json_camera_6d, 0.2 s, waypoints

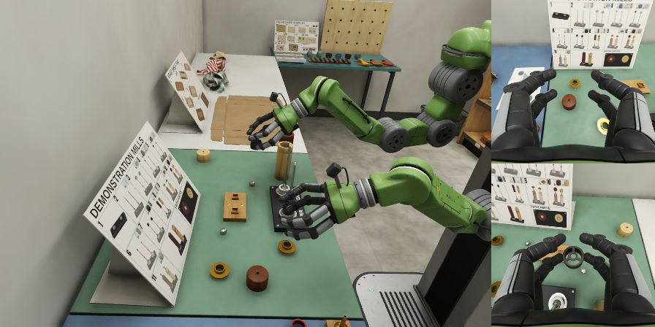R 28 -78 1032, -81 54 22, -12 -53 84, 19, tips 18 -18 145, 18 17 145, -18 24 147, -18 -24 147. L 91 112 715, -92 31 26, 6 -52 85, 51, tips 18 34 146, 18 -33 147, -18 -34 146, -18 34 146. Base. Camera 1480, 5 -85 -52
{"right": {"position": [0.028, -0.078, 1.032], "rotation": [-0.568, -0.658, -0.494, -0.123, -0.526, 0.842], "gripper": 0.019, "thumb": [0.018, -0.018, 0.145], "index": [0.018, 0.017, 0.145], "middle": [-0.018, 0.024, 0.147], "ring": [-0.018, -0.024, 0.147]}, "left": {"position": [0.091, 0.112, 0.715], "rotation": [-0.395, -0.798, -0.456, 0.064, -0.519, 0.852], "gripper": 0.051, "thumb": [0.018, 0.034, 0.146], "index": [0.018, -0.033, 0.147], "middle": [-0.018, -0.034, 0.146], "ring": [-0.018, 0.034, 0.146]}, "base": [0.000, 0.000, 0.000]}

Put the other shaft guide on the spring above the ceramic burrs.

{"right": {"position": [0.071, -0.091, 1.002], "rotation": [-0.580, -0.705, -0.409, 0.034, -0.523, 0.852], "gripper": 0.019, "thumb": [0.018, -0.018, 0.145], "index": [0.018, 0.018, 0.144], "middle": [-0.018, 0.016, 0.144], "ring": [-0.018, -0.016, 0.144]}, "left": {"position": [0.092, 0.111, 0.714], "rotation": [-0.395, -0.798, -0.456, 0.064, -0.519, 0.852], "gripper": 0.051, "thumb": [0.018, 0.034, 0.146], "index": [0.018, -0.033, 0.146], "middle": [-0.018, -0.034, 0.146], "ring": [-0.018, 0.034, 0.146]}, "base": [0.000, 0.000, 0.000]}
